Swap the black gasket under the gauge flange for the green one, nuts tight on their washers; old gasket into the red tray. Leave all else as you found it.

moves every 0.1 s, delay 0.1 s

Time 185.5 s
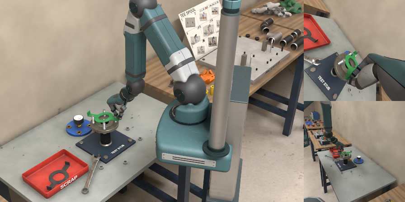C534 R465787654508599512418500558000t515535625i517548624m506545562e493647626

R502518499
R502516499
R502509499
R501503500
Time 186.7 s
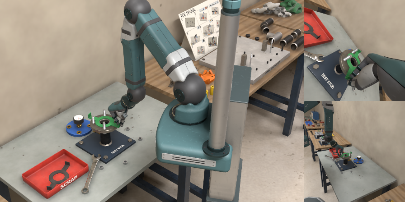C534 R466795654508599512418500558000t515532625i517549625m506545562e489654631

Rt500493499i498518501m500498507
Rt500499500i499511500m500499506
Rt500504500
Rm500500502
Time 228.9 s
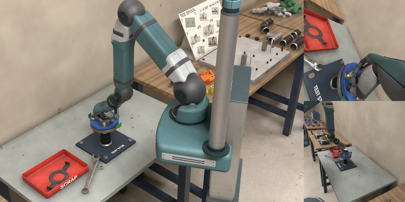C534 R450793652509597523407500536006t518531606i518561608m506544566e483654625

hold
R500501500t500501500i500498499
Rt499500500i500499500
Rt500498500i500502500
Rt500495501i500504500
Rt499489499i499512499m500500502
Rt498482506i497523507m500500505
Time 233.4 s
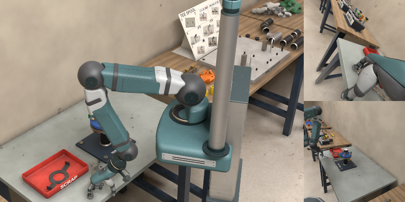C534 R452828576500600500400500495051t515501624i515592626m506543574e451692580

Ri501499499
hold
R500499500t500502499i500497498
R500493500t501508494i500489486
R499487503t501512486i501487483
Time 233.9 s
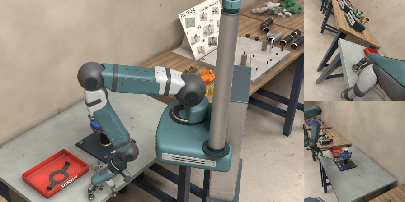C534 R452828576500600500400500495050t515502624i515590625m506543574e451692579

R494487512502501501500t501512483i501490485
R489491524504502501500t500509487i501491493
R483496535507502501500t501511493i501492498
R481501543508502500500t499502498i500499499
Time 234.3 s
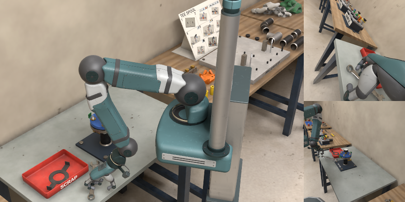C534 R450823580500600503400500496028t516516609i516576608m506543574e452687584

R481503544509501500500t500504499i500497500
R482503541508501500500t500502500
R486502532506500500500
R491501523504500500500t501502500
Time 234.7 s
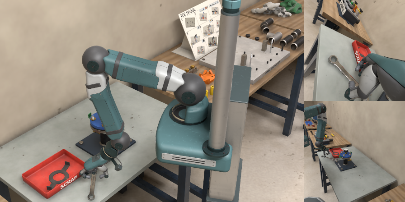C534 R442824597500599514400500498020t516522606i517571607m506543574e454685597

R496500513503500500500i500499500
Rt500502499i500497499m500500498
Rt500500499i500499500m500500501
Rt500502499i500497499m500500498
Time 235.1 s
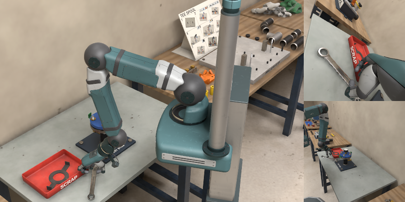C534 R440824604500598518400500498017t517524606i517569607m506543574e454685601

Rt500500501i500501501m500500501
hold
hold
R500510500
R500520500
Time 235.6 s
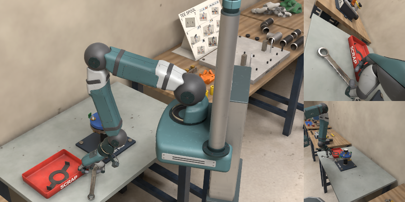C534 R440825604500598518400500498016t517525607i517569608m506543574e454685601

R500523500500499500500
R500518500
R500510500
R500503500500500500500
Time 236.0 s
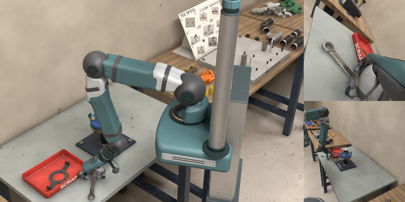C534 R440833604500598519400500498016t517525607i517569608m506543574e453693602

R500500500
hold
Rt501505500i501495500
hold
Ri500495500
Rt500503500i500495500
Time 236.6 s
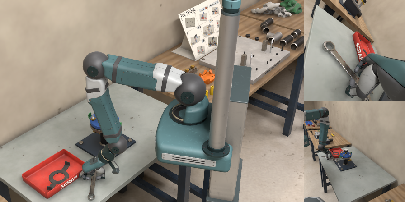C534 R440833604500598519400500498011t517528607i518565608m506543574e452694602

Rt500499500i500495500
Rt500496500i501495500
Rt500498500i500499500
Rt500502499i500498499m500500499
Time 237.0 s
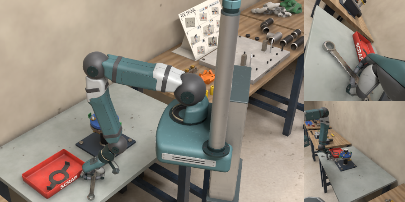C534 R440833604500598519400500498008t518528607i518560608m506543574e452694602

Rt500506498i500497498m500500497
Ri501496498
Rt501505498i501496498m500500497
Ri501495498m500500497
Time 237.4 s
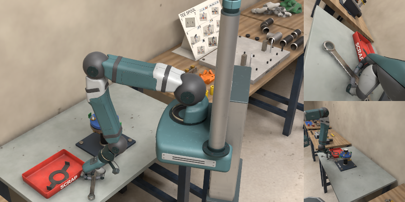C534 R440833604500598519400500498006t518530606i518560608m507543572e452694602

Rt500504498m500500497
R500501501m500500497
hold
Rm500500497
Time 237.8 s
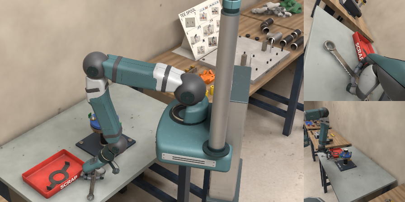C534 R440833604500598519400500498006t518531607i518560608m507543568e452694602

R500501500
hold
Rm500501498
R500500501
R500495501
R500488501t499502498m500501498
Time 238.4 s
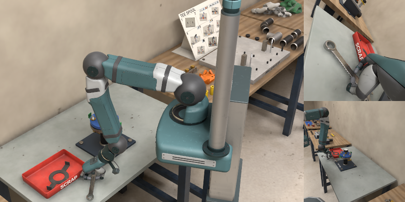C534 R440833604500598519400500498006t518531607i518560608m507544564e452694602

R499474501501499500500
R497463502503497501500
R489455508510489503500
R481455514518482505500
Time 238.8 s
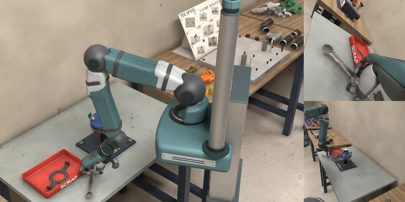C534 R439824604499598520400500496006t518531606i518560609m507545562e455684601

R475461518524477507500
R475469518526477507500
R479476515522482505500
R485481511516488504500
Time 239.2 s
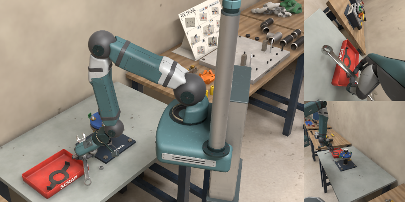C534 R430808611482587546406498467006t518531606i518560609m507545562e459673601

R493489506508494502500
hold
R500499501
hold
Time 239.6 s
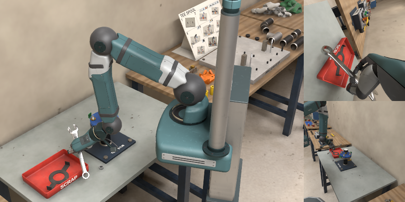C534 R425802615474579556410500457006t518531606i518560609m507545562e460670602

hold
hold
R500508500502499501500
R501517500504497502500
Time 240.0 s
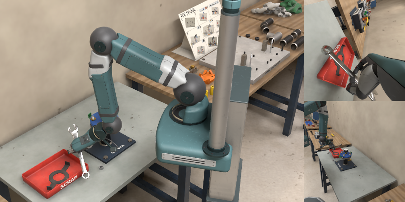C534 R425802615474579556410500457006t518531606i518560609m507545562e460670602

R501522501505497502500
R501521501504497502500
R501518500
R501515499501499501500
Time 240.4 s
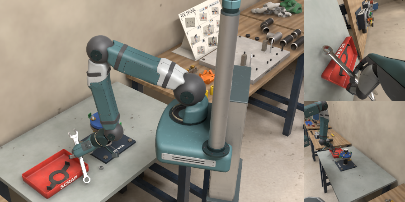C534 R425810615469575559411500454006t518531606i518560609m507545562e456680603

R500513500
R500513500
R500513500
R500512500
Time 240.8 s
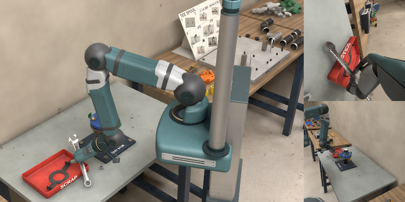C534 R425816615468574559412500453006t518531606i518560609m507545562e454687603

R500512500
R501513500
R501513500t498501499i501493496
R500511500t500503499i500497499
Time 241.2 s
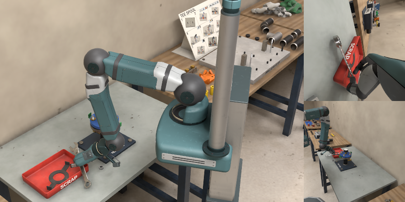C534 R425821615468574559412500453003t518533605i519556607m507545562e453692603

R500507500
Rt501503500
hold
Rt501501501i500499502
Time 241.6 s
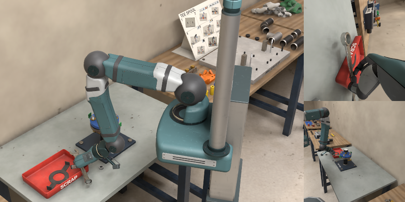C534 R425823615468574559412499453000t517536604i519554604m507545562e453694603

R502505500t502502500
R502500500i500499502
R502495500
R501491501t500502500i500498500
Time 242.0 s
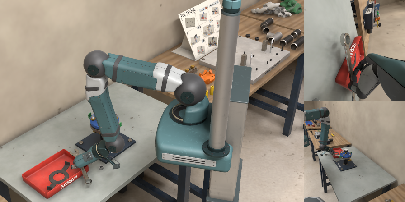C534 R425822615468574559412500453000t518537604i519553606m507545562e453693603

R500488501t500502500i500497500
R500492501t499499502i499501502m500499503
R500496501t500503502i500499502m500498512
hold
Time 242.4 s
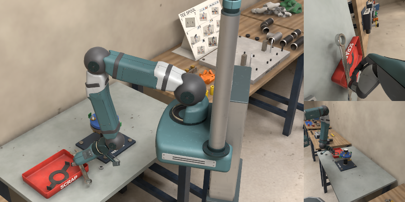C534 R425819615468574559412500453000t518538605i519552607m507544564e454690603

R500500500t500499501i500503500
R501496500498501500500t499486500i498517499m500500502
R503490501496504500500i498517499m500501501
R508491504489510499500t499488500
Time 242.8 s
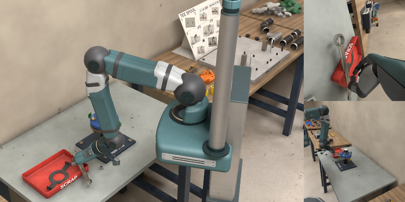C534 R426818615469575559411499454004t517533607i518561608m507543574e454689603

R514500506480519499500t500494500
R520507508474526499500
R522510509471530499500
R524510510471533499500
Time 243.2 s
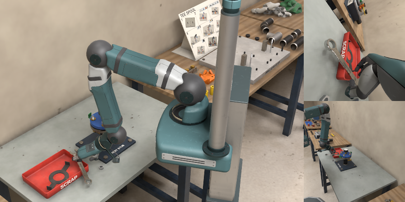C534 R432818617484590541402491482017t517524607i517569607m507544574e456685607

R524511510471534500500
R524512510474534500500
R522514510476532501500
R518514508481527501500
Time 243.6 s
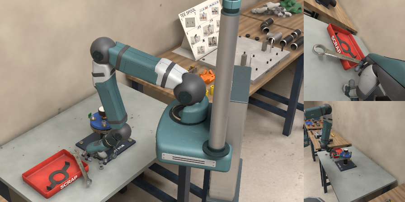C534 R442824619496600508405494532017t517524607i517569607m507544574e458686614

R513514506487519500500
R508510503493510500500
hold
R501501501500501500500
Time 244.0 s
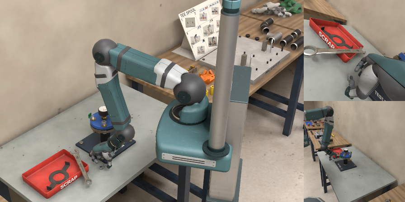C534 R447828620495600492416500554017t517524607i517569607m507544574e459690620

hold
hold
hold
R500504501
R500509501
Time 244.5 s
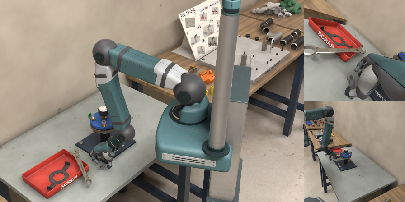C534 R447829620495600492416500554017t517524607i517569607m507544574e460690620

R500512501
R500512500
hold
R500503500
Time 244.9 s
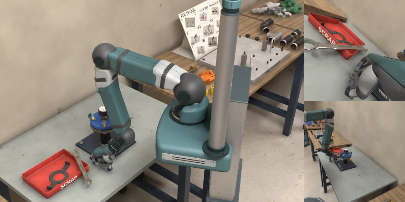C534 R447833621495600493416500554017t517524607i517569607m507544574e459694620

hold
hold
Rt500505500i500495500
hold
hold
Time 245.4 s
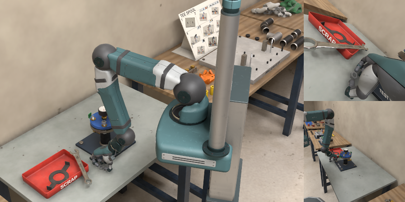C534 R447834621495600493416500554016t517525607i517569607m507544574e459695621

Ri500495500
Rt500501500i500495500
Rt500502500
Rt501503500i501495500
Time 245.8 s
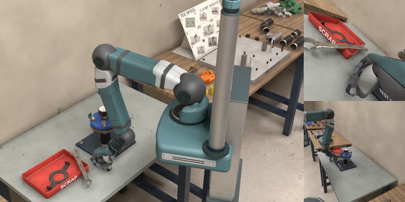C534 R447833621495600493416500554009t517529607i518562608m507544574e459695621

Rt500500499i500499499
Rt500502498i500497498m500500497
hold
R500498500t500504499i500497499m500500497
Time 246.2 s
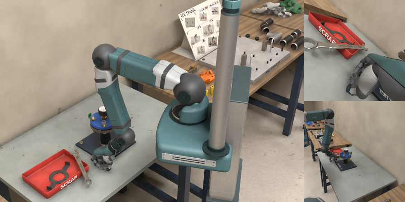C534 R447833621495600493416500554008t517529606i518561608m507544574e459695621

R500491500m500500497
R500481502500501500500t500502499m500500497
R498467507500502500500i501496498m500500497
R497454512500503500500
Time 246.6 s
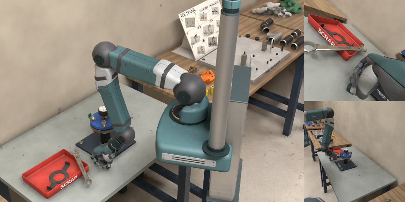C534 R447830621495600493416500555006t517531606i518561608m507544570e459692620

R496445517500504500500m500500497
R495441520500505500500
R493440525500505500500
R492445531500506499500
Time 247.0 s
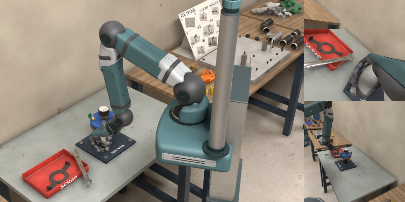C534 R445809627494600493419500559006t518531606i518561608m507544567e468669620

R489460543500508499500
R487476553500510500500
R486489557500510500500
R487496554500508500500
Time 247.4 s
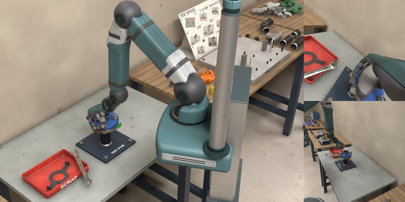C534 R441792643494600493426500567006t518531606i518561608m507544566e481653621

R490499542500506500500
R494499529501504500500
R498499515
R500500506
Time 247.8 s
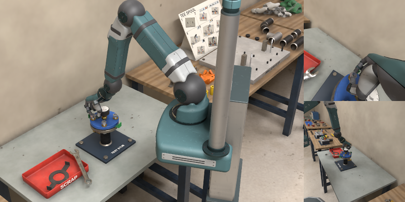C534 R437791661493600493433500574006t518531606i518561608m507544566e484655627

hold
hold
hold
R501504500
R501508499
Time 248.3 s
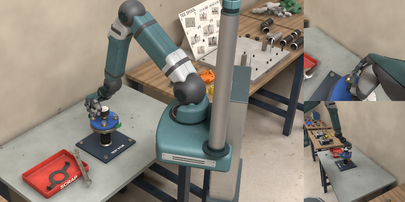C534 R437791662493600494433500574006t518531606i518561608m507544566e484655627

R501509499
R500508500
hold
hold
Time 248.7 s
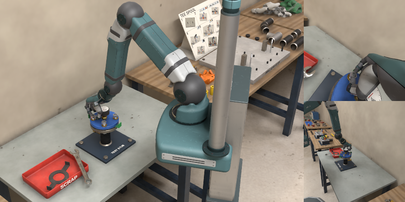C534 R437794662493600494433500574006t518531606i518561608m507544566e483658629

hold
R500500500
hold
hold
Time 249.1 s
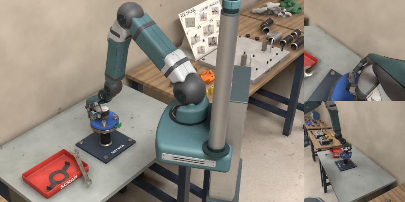C534 R437794662494600494433500574006t520531606i518561608m507544566e483658629

hold
hold
hold
hold
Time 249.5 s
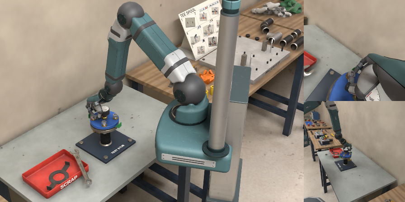C534 R438794663494600495433500574006t522530607i518560607m507544566e483658629

Rt497502499i500497499m500500499
R493502493t497501499i500500501
Rt497499500i500503501m500500501
Rt493497502i499505501m500500501
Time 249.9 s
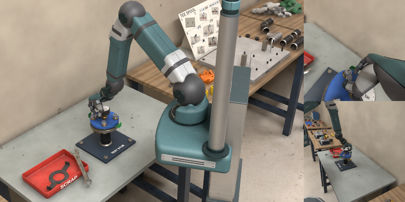C534 R440793665496600496434500575006t532530606i519558607m507544565e485657630

R486505486t490495501i499507500
Rt487494502i499508500m500500502
R503501505499500500500t479497502i499504500m499500503 B500500500
R502501505t476504502i500499500m499500503
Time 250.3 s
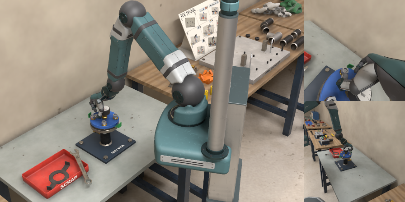C534 R442792667497600497435501576017t544523604i518566607m507545567e486657632

Rt465508503m499499503 B500500499
R463512488496495507500t443516504m500498503 B500500498
Rt440517503m500499501
R480512501496494505500t461519493
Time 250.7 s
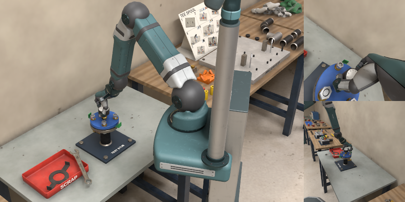C534 R444790667498600498438500578025t541515610i518564607m505547571e490658636

R501509509t477520490i500499500m501498500
R510501511499499501500t474518489i500503500m501497500
R506501509t472517491
R501502506t467516492m500496500
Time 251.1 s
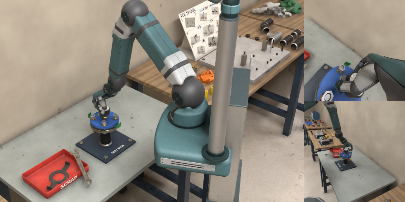C534 R446790668500600496437503578021t547520605i518565607m506547572e489655633

Rt463515494m500495500
R495502504
R514503517498499501500 B500500500
Rt462514493m500495499
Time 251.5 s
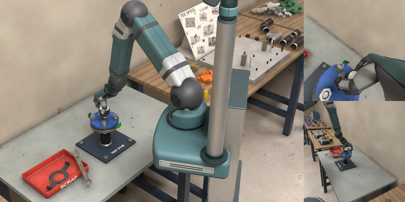C534 R447790669501600498438502578020t551521604i518567607m506545572e490656634

Rm500497498 B500500499
R491499506498497506500m500501499 B500500496
R491499510497497507500t432512507m500502500
R508502521496499505500m500503500 B500500500
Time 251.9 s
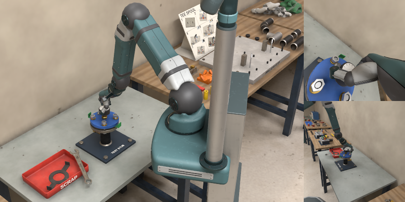C534 R451790671503600502440501580015t566524597i518567607m506541571e493659639

Rt445511498
B500500500
R520503524498499504500 B500500499
R526504527t440513502
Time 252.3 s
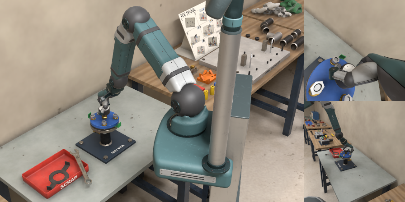C534 R450791671507600499440505580017t566523595i518567607m506544571e491662641

hold
R533500529497498504500t447511498m500500501 B500500500
R529502527496498503500t445511500i499501501m500500502
R523503525t441509502m500500503
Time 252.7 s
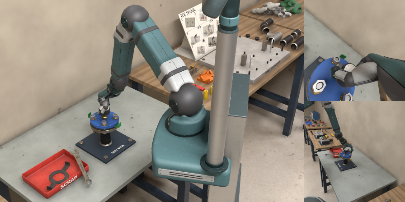C534 R452791671507600501440503580013t571527592i518567607m506544571e492661640

R518501522495498504500t436509505
R514502520t431509507
R532500525497498503500 B500500500
R524498521t416509519
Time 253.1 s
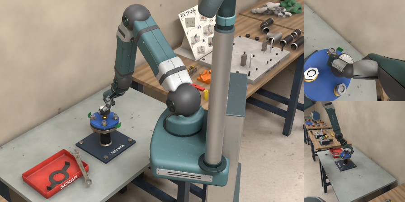C534 R459792675512599502439505579014t597526575i517568608m506544574e495661642

R507499519t407513523
R494508514492499506500t453508500
R499503503t496496505
R504490484499498503500t505492509
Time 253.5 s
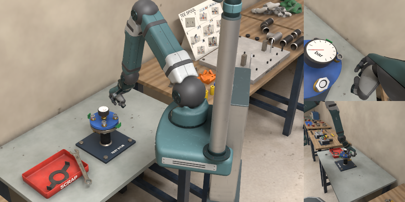C534 R464796687508600498440507579006t510535598i517568608m506544574e497659642

R500475464
R491470458t504496503
R484467464t502498501
R485469480
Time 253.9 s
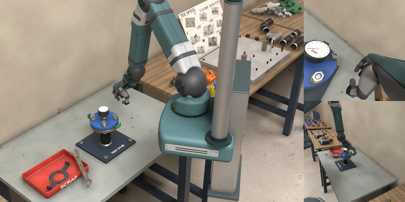C534 R467787682505600499437504578014t516527606i517568608m506544574e499649634

R491477501
R500489522
R505500526
R507502520498500501500
